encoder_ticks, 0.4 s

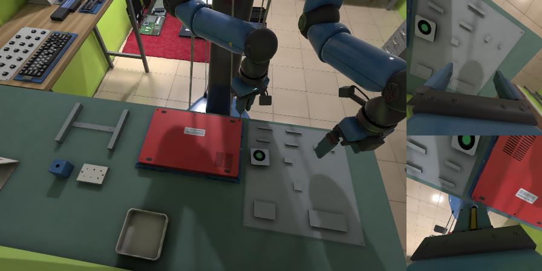R joints -48 8 94 0 -102 -167, 350 85 98, 0 0 -100, 58 -81 0, 18. L joints 17 11 97 0 -108 0, 479 339 136, 0 0 -100, -30 95 0, 94. Torso joints 787. Base. Camera 794 19 633, -51 -7 -86, -16 99 2
1501,2138,3117,2048,888,144,18,2244,2170,3151,2048,824,2050,94,787,0,0,2048

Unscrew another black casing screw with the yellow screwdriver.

1500,2137,3124,2047,882,340,0,2244,2170,3152,2049,824,2050,94,787,0,0,2048
